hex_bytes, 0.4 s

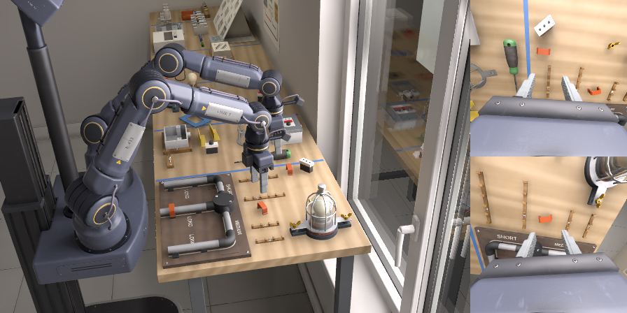R 21 912 1340, 0 100 0, 39 0 -92, 52. L 85 902 1542, 7 100 0, 11 -1 -99, 54. Base. Camera 1023, -3 52 85, 100 6 0

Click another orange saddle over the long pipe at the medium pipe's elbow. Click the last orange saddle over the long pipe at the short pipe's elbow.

88E79A9148008008008639D97159867FF82881181B800800800
